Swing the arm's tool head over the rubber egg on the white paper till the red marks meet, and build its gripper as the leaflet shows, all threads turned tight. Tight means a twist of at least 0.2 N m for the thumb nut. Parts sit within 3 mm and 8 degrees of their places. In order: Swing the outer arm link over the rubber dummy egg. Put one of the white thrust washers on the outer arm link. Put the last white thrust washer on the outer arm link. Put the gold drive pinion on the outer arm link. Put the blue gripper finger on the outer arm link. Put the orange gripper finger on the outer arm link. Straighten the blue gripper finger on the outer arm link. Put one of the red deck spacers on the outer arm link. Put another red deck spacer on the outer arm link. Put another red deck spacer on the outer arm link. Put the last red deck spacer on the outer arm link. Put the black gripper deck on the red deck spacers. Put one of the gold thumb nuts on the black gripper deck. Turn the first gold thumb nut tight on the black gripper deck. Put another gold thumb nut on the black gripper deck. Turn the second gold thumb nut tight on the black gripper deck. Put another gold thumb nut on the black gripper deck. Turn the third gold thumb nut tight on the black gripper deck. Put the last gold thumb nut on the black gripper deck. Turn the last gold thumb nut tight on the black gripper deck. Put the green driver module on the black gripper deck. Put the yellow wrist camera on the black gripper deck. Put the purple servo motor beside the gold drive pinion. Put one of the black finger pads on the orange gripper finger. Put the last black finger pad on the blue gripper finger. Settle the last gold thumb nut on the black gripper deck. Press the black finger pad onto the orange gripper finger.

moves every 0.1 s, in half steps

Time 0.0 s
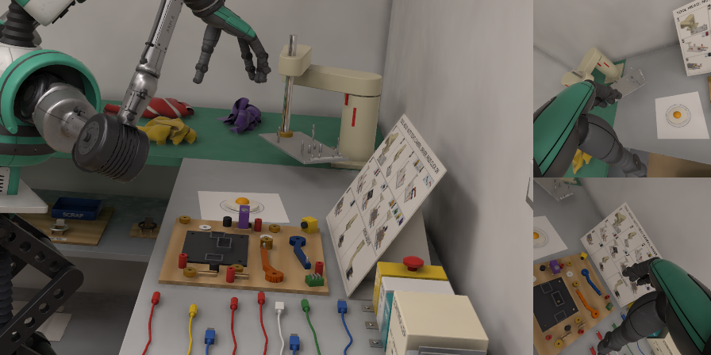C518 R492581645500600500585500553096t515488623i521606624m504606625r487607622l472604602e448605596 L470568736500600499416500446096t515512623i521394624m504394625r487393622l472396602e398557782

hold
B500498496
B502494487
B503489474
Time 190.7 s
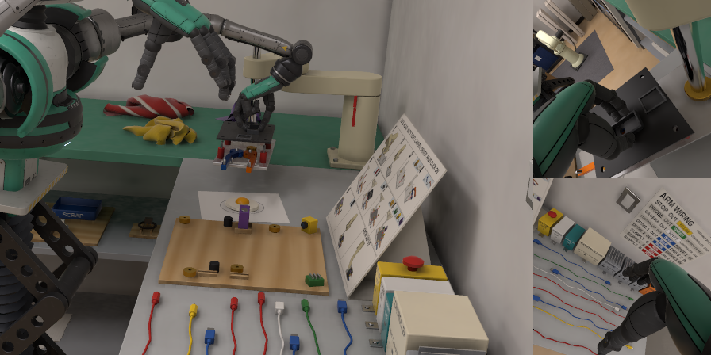C518 R480565540500600500600500493096t515488623i521606624m504606625r487607622l472604602e393572537 L506638780501600500600499492023t515471624i523433625m505434625r490457556l478458551e450574772

L500504503502502501500
L499506504500504503500
L499504504
hold
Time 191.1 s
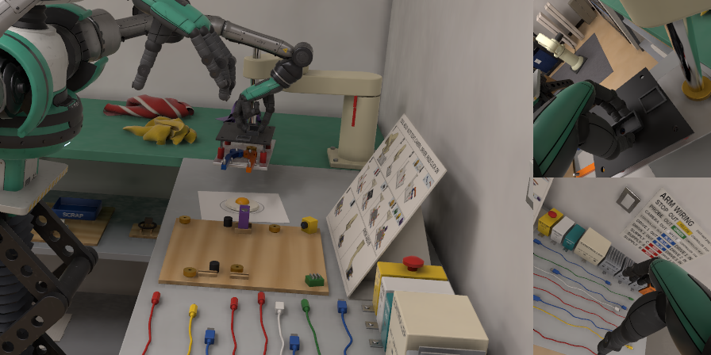C518 R480565540500600500600500493096t515488623i521606624m504606625r487607622l472604602e393572537 L506639781500600500600500490023t515471624i523433625m505434625r490457556l478458551e451575772

hold
hold
L498500499
L497502500498502499500
hold
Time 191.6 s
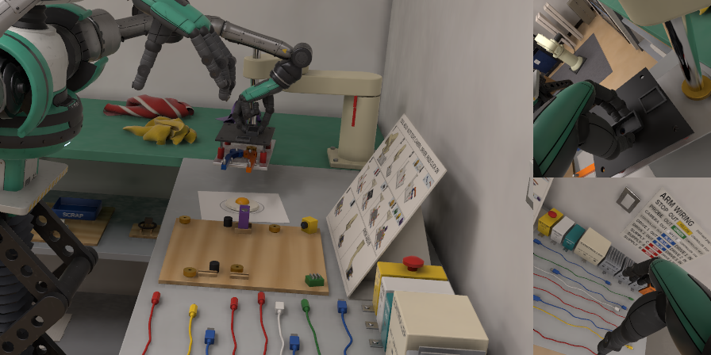C518 R480565540500600500600500493096t515488623i521606624m504606625r487607622l472604602e393572537 L506639781501600500599499489023t515471624i523433625m505434625r490457556l478458551e451575772

L500502500
L500504500
L500508500
L500508500
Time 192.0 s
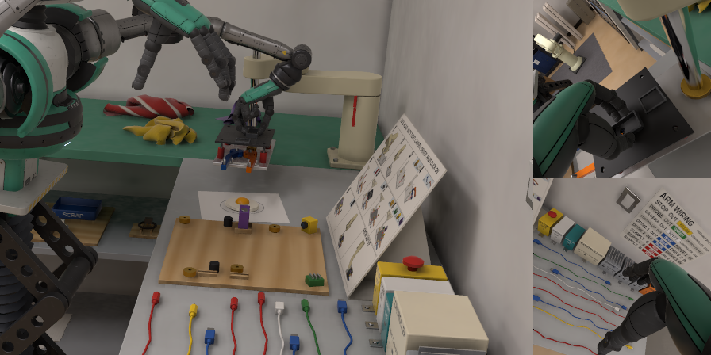C518 R480565540500600500600500493096t515488623i521606624m504606625r487607622l472604602e393572537 L506641781500600499599499489023t515471624i523433625m505434625r490457556l478458551e451575772

L500508500
L500508500
L498508499
L498508499t501469487m500516493
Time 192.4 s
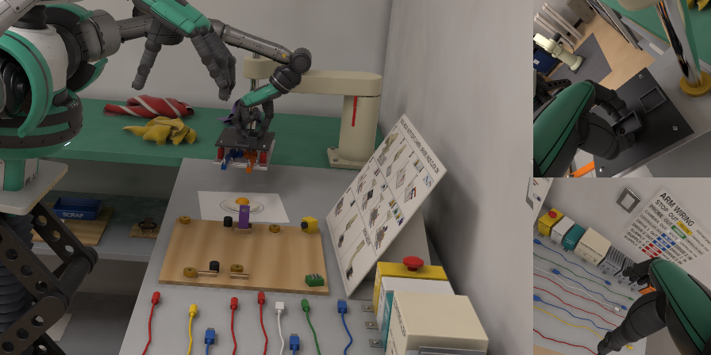C518 R480565540500600500600500493096t515488623i521606624m504606625r487607622l472604602e393572537 L506643781501600499599499489023t515471624i523433625m505434625r490457556l478458551e451576772

L500508500
L500508500
L500506500
L500504500
L500506500
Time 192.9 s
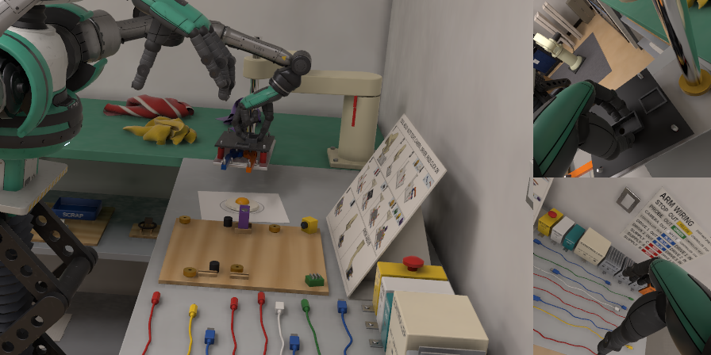C518 R480565540500600500600500493096t515488623i521606624m504606625r487607622l472604602e393572537 L506644781501600499599499489023t514472624i523434625m506434625r490457556l478458551e451577772

hold
hold
L500500500
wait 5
L500498500
L500496500
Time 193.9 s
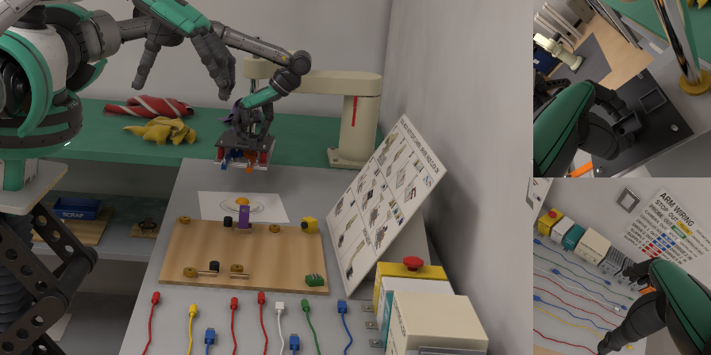C518 R480565540500600500600500493096t515488623i521606624m504606625r487607622l472604602e393572537 L506644781501600499599499489023t514472624i523434625m506434625r490457556l478458551e451577772

L500494500
hold
L500498500
L500504500
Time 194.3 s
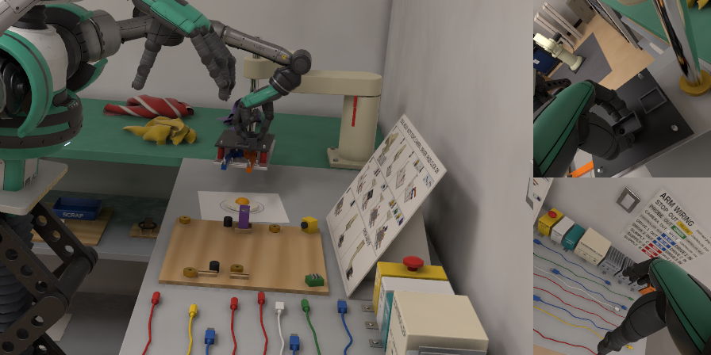C518 R480565540500600500600500493096t515488623i521606624m504606625r487607622l472604602e393572537 L506644781501600499599499489023t514472624i523434625m506434625r490457556l478458551e451577772

L500508500
L500508500
L500508500
hold
